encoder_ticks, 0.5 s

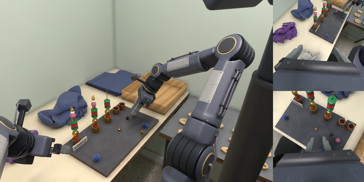R joints 113 23 75 108 -12 42 113, 359 -469 904, 45 22 -87, 43 -90 0, 28. L joints -6 21 23 104 8 39 -56, 441 -32 1028, 18 -63 -76, -96 -27 0, 110. Torso joints 458. Camera 35 284 1489, 33 -80 -51, -92 -40 3
3336,2310,2903,3277,1908,2528,3333,28,1983,2285,2306,3233,2139,2489,1413,110,458

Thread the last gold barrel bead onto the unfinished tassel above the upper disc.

3295,2258,2807,3364,1785,2510,3379,28,1984,2285,2306,3234,2139,2487,1412,110,459
